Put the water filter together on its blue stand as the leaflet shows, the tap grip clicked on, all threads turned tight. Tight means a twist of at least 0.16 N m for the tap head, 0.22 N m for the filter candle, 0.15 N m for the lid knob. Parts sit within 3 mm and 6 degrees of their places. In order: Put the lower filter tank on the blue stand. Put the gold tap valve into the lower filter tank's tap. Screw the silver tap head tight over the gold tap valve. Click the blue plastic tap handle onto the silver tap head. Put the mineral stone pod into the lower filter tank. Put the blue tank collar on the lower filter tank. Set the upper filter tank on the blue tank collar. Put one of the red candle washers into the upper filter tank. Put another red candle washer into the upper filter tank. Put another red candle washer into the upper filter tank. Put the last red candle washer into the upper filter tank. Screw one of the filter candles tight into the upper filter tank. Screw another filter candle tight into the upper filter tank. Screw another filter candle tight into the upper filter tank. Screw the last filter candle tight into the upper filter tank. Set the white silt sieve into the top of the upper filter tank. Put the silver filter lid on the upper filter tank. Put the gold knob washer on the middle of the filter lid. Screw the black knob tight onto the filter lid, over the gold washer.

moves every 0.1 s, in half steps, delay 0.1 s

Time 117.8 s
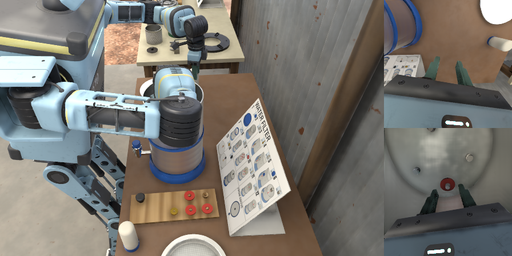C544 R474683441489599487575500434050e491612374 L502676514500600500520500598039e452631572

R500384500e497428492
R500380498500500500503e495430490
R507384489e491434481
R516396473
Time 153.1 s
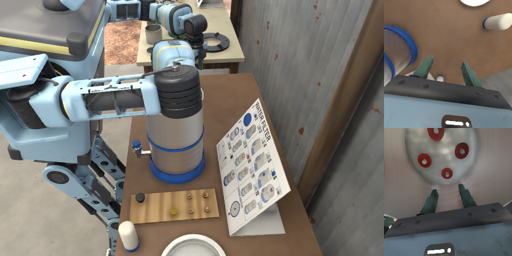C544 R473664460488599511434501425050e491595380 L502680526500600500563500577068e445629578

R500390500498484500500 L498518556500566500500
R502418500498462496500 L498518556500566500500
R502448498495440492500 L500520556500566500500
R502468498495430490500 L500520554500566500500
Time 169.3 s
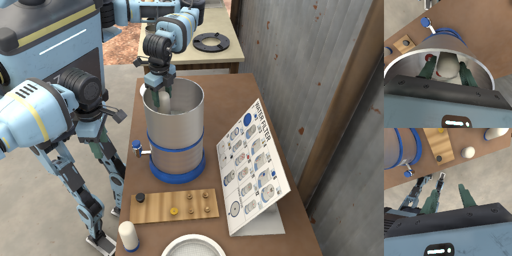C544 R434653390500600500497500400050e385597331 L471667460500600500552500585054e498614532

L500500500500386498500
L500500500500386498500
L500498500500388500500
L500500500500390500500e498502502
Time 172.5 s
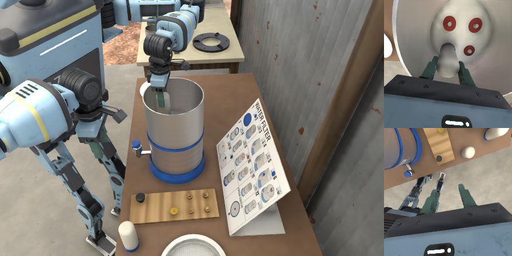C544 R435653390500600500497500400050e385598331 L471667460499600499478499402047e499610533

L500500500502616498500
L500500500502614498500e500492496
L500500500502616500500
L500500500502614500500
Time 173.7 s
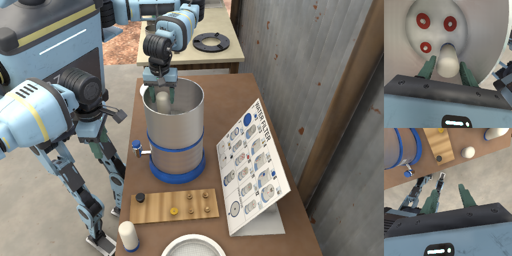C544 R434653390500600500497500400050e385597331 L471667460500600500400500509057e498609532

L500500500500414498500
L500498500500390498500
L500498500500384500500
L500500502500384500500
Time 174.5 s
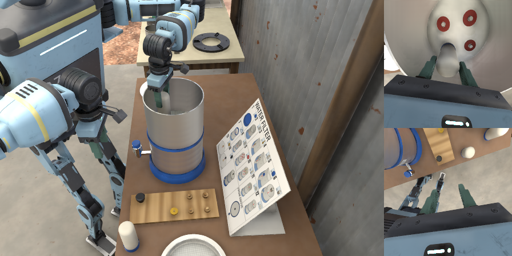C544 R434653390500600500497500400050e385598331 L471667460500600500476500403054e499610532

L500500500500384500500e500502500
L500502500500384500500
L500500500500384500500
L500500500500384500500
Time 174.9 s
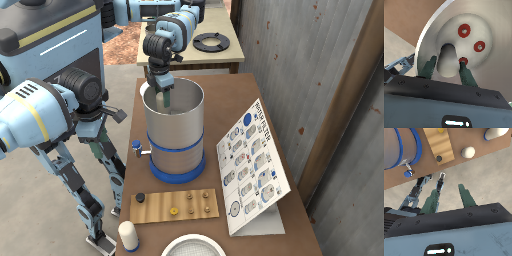C544 R434653390500600500497500400050e385598331 L471667460500600500559500419054e499611532

L500500500500384498500e500500500
L500500500500384498500
L500500500500384500500
L500500500500384500500
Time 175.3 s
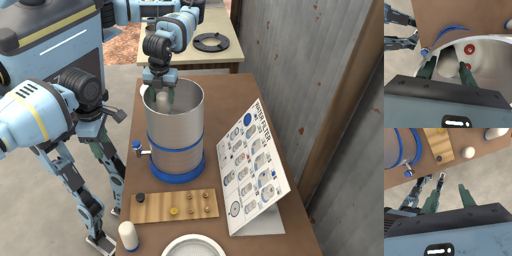C544 R434653390500600500497500400050e385597331 L471667460501600500600499493054e498612532

L500500500500384500500e500502500
L500500500500384500500
L500500500500384500500
L500500500500384498500
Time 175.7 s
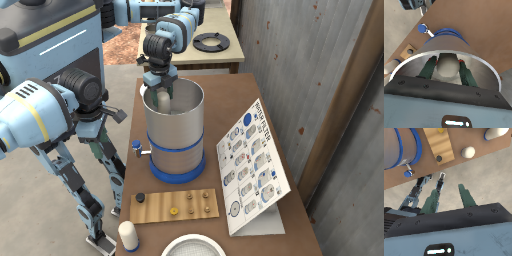C544 R434653390500600500497500400050e385598331 L471667460500600500577500564054e498613532

L500500500500384498500e500500500
L500500500500384498500
L500500500500384500500
L500502500500384500500
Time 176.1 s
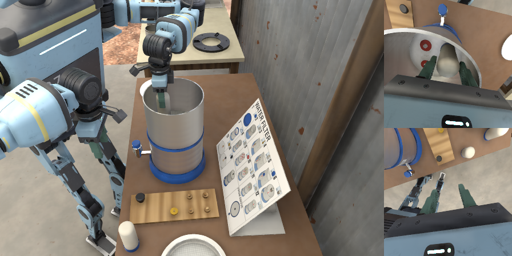C544 R434653390500600500497500400050e385597331 L471667460500600500489500599054e498614532

L500500500500386498500e500502502
L500500500500422498500
L500500500498470500460
L500500500500494500460
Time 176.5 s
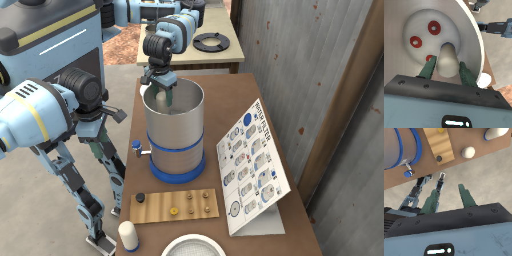C544 R434653390500600500497500400050e385597331 L471667460500600500423500564054e498615532

L500500500500500500460
L500500500500502500490
L500500500500504500490
L500500500500540500490
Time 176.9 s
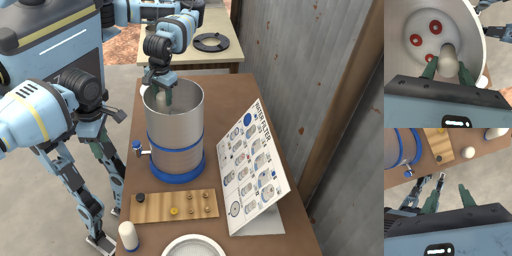C544 R434653390500600500497500400050e385597331 L471667460500600500422500562047e498616532

L500500500500586500500
L500500500500610500500
L500500500500614500500e502490498
L500500500500616500500
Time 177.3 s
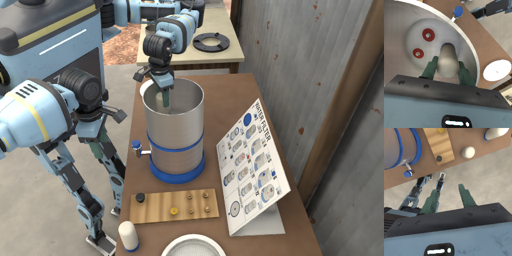C544 R434653390500600500497500400050e385597331 L471667460500600500464500593047e498615533

L500500500500616502500
L500500500502616502500
L500500500502616502500e502490498
L500500500502616502500
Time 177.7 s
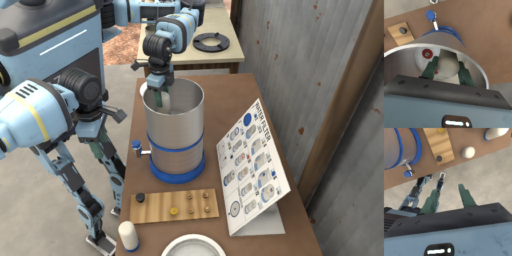C544 R434653390500600500497500400050e385598331 L471667460500600499549500587047e498614533

L500500500502616502500
L500500500502616502500
L500500500502616502500e502492496
L500500500502616500500
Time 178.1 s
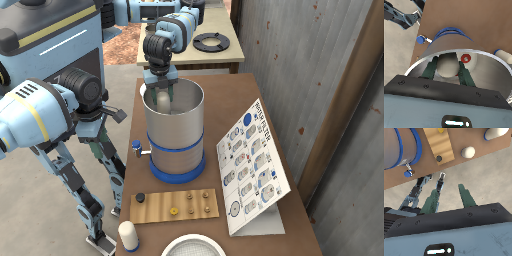C544 R434653390500600500497500400050e385598331 L471667460500600499598500519047e498613533

L500500500502616500500
L500500500502616500500
L500500500502616500500e502490494
L500500500502616500500
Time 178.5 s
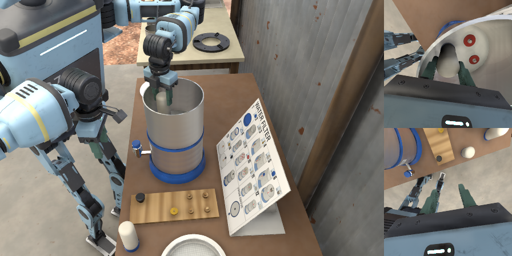C544 R434653390500600500497500400050e385598331 L471667460500600499578499437047e498612533

L500500500502616500500
L500500500502616500500
L500500500502616500500e502490494
L500500500502618500500
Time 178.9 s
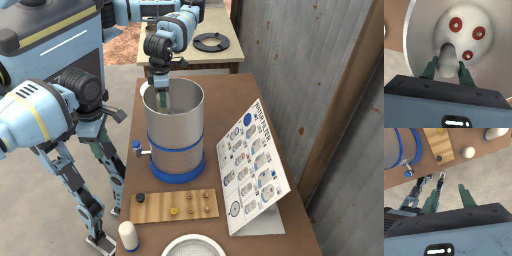C544 R434653390500600500497500400050e385598331 L471668460499600499512499401047e499611533

L500500500502616498500
L500500500502616498500
L500498500502616498500e500492496
L500498500502616498500
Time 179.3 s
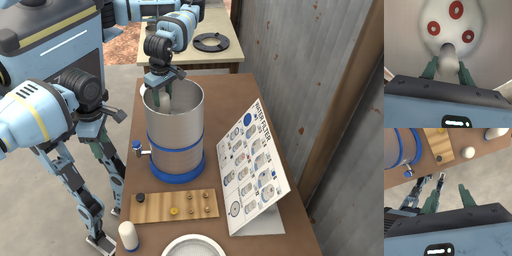C544 R435653390500600500497500400050e385598331 L471668460499600499424499435047e499610533

L500500500500614500500
L500500500500576500500
L500498500500532498500
hold
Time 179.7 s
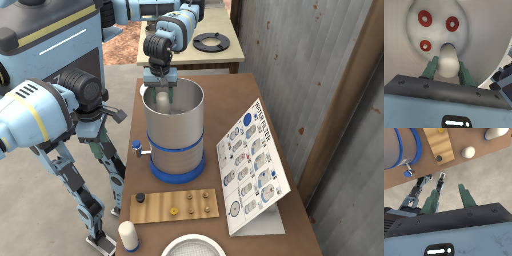C544 R434653390500600500497500400050e385597331 L471668460500600500400500505047e498609532

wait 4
L500496500
hold
hold
L502496500500500498510
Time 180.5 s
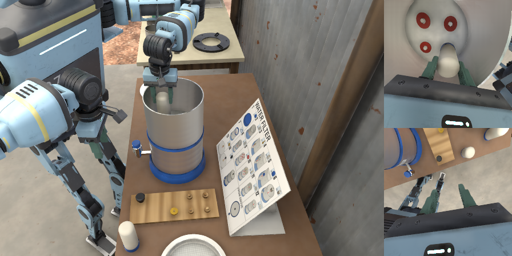C544 R435653390500600500497500400050e385597331 L471668460500600500400500508047e498609532

L502496500500500498507
L500498500
hold
L500502500500482500500
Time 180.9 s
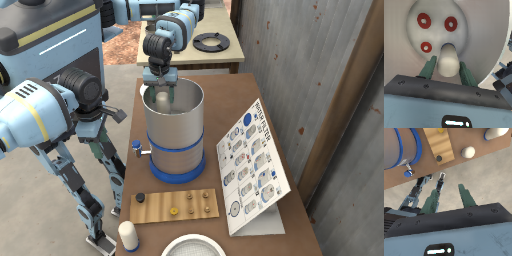C544 R434653390500600500497500400050e385597331 L471667460500600500400500508054e498609532

L500502500500436500500e502496498
L500500500500400500500
L500498500500388500500
L500498500500384500500
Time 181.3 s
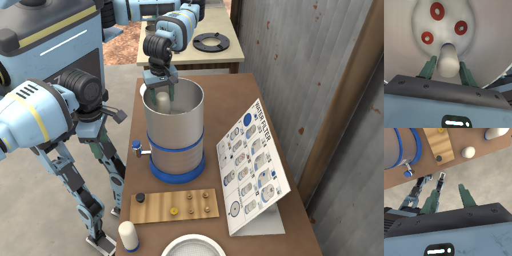C544 R434653390500600500497500400050e385598331 L471667460500600500410500456054e499609532

L500502500500384500500
L500502500500384498500e500500498
L500500500500384498500
L500498500500384500500
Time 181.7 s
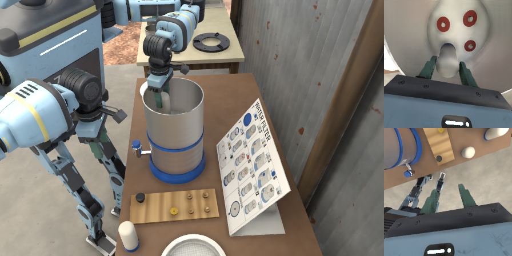C544 R434653390500600500497500400050e385598331 L471667460500600500476500403054e499610532

L500500500500384500500
L500500500500384500500e500500498
L498500500500384500500
L500500500500384500500
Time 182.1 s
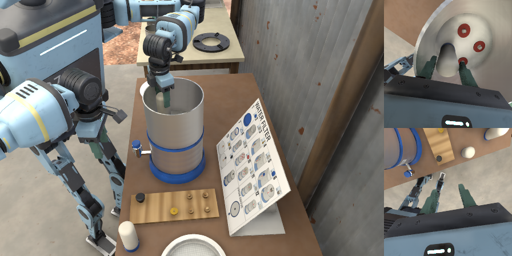C544 R434653390500600500497500400050e385598331 L471667460500600500559500419054e499611532

L500500500500384498500
L500500500500384498500
L500500500500384500500e500500500
L500500500500384500500
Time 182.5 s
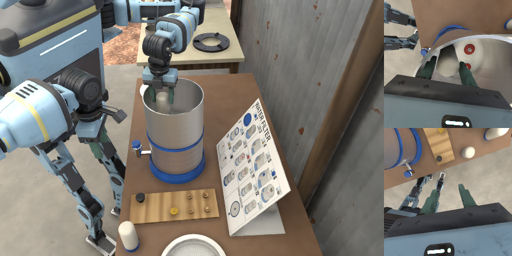C544 R434653390500600500497500400050e385598331 L471667460500600500600500494054e499613532

L500500500500384500500
L500500500500384500500
L500500500500384500500e498502502
L500500500500384498500
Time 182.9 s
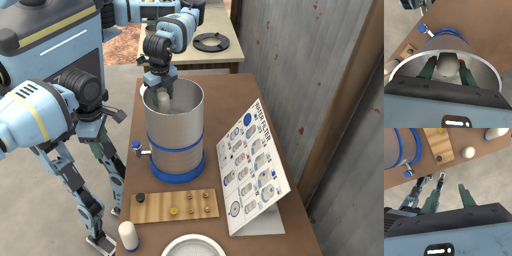C544 R434653390500600500497500400050e385598331 L471667460500600500577500564054e498614532

L500500500500384498500
L500502500500384500500
L500500500500384500500e500502502
L500500500500384498500
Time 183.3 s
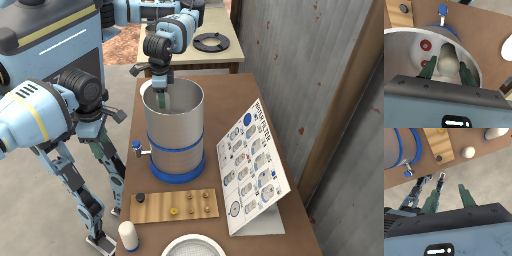C544 R434653390500600500497500400050e385597331 L471667460500600500489500599054e498615532

L500498500500384498500
L500500500498402500500
L500500500498448500500
L500500500500484500460
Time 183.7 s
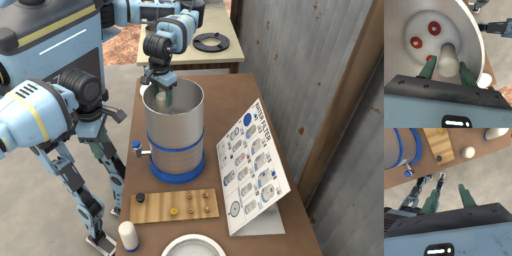C544 R434653390500600500497500400050e385597331 L471667460500600500426500568054e498616532

L500500500500498500460
L500500500500500500460
L500500500500502500490
L500500500500520500490
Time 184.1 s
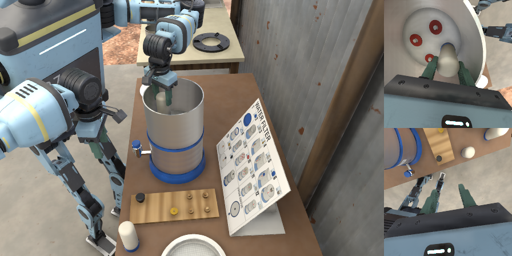C544 R434653390500600500497500400050e385597331 L471667460500600500422500562047e498616533

L500500500500562500490e502490498
L500500500500598500500
L500500500500614500500
L500500500500616500500
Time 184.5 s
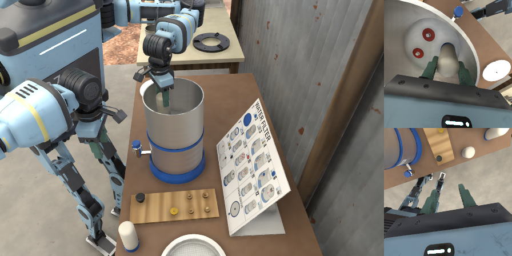C544 R434653390500600500497500400050e385598331 L471667460500600500463500593047e498615532

L500500500500616500500e502490500
L500500500500616502500
L500500500500616502500
L500500500502616502500
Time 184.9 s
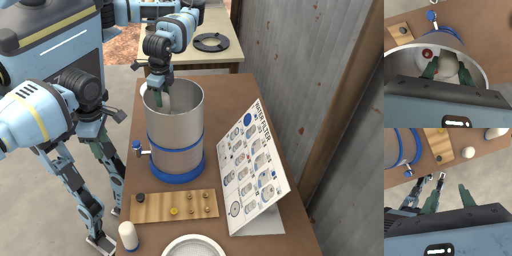C544 R434653390500600500497500400050e385598331 L471667460500600500548500588047e498614532

L500500500502616502500e500492498
L500500500502614502500
L500500500502614502500
L500500500502616502500
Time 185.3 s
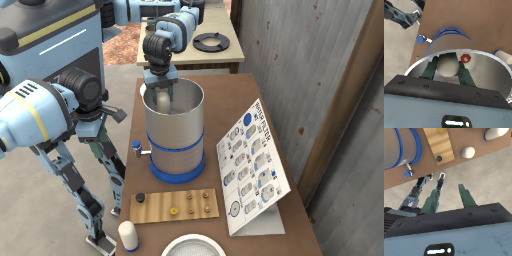C544 R434653390500600500497500400050e385597331 L471667460500600499598500520047e498613533

L500500500502616502500e502490496
L500500500502616502500
L500500500504616500500
L500500500504614500500
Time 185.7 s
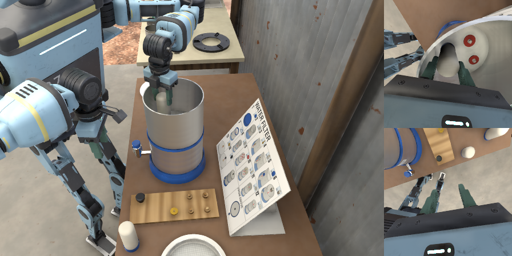C544 R434653390500600500497500400050e385598331 L471667460500600499578499438047e498612533

L500500500502616500500e502492494
L500500500502616500500
L500500500502616500500
L500500500502616500500
